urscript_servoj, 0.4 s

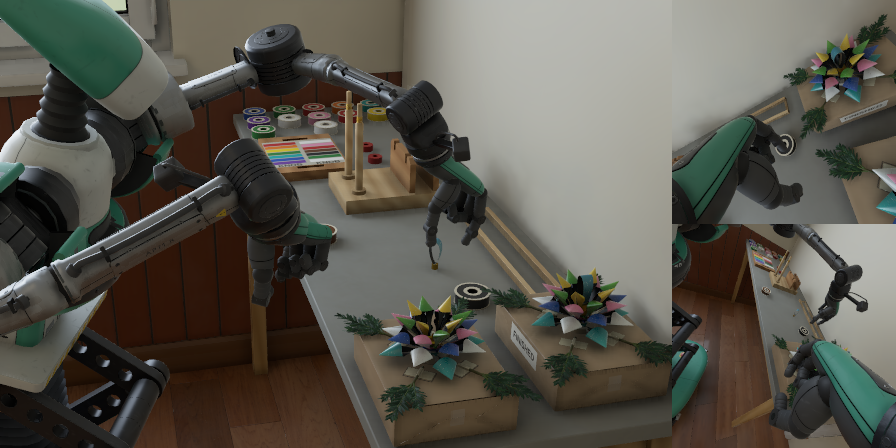R joints 144 79 -106 112 135 -79 -37, 415 -229 254, -8 8 -99, 25 97 6, 13, tips 17 27 106, 17 66 108, 6 44 74, -10 40 66, -22 39 59. L joints 125 31 -104 84 82 -87 85, 621 138 159, -17 -8 -98, -82 -54 18, 32, tips 15 -13 124, 15 -76 126, 6 -43 74, -10 -40 66, -21 -39 59. Torso joints 155. Base. Camera 582 -1165 774, -9 90 -42, 99 10 0
servoj([2.5150, 1.3801, -1.8568, 1.9618, 2.3610, -1.3867, -0.6453]) # right
rq_move(221) # right
set_thumb([0.017, 0.027, 0.106]) # right
set_index([0.017, 0.066, 0.108]) # right
set_middle([0.006, 0.044, 0.074]) # right
set_ring([-0.010, 0.040, 0.066]) # right
set_little([-0.022, 0.039, 0.059]) # right
servoj([2.1809, 0.5396, -1.8229, 1.4717, 1.4231, -1.5222, 1.4777]) # left
rq_move(170) # left
set_thumb([0.015, -0.013, 0.124]) # left
set_index([0.015, -0.076, 0.126]) # left
set_middle([0.006, -0.043, 0.074]) # left
set_ring([-0.010, -0.040, 0.066]) # left
set_little([-0.021, -0.039, 0.059]) # left
set_torso([0.155])
set_base([0.000, 0.000, 0.0000])

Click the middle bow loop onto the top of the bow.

servoj([2.5174, 1.3801, -1.8551, 1.9626, 2.3610, -1.3887, -0.6431]) # right
set_thumb([0.017, 0.028, 0.107]) # right
set_little([-0.021, 0.039, 0.059]) # right
servoj([2.2043, 0.8440, -1.8775, 1.6838, 1.3321, -1.2975, 1.1245]) # left
rq_move(190) # left
set_thumb([0.015, -0.018, 0.124]) # left
set_index([0.015, -0.070, 0.125]) # left
set_little([-0.022, -0.039, 0.059]) # left
set_base([0.000, 0.000, -0.0002])
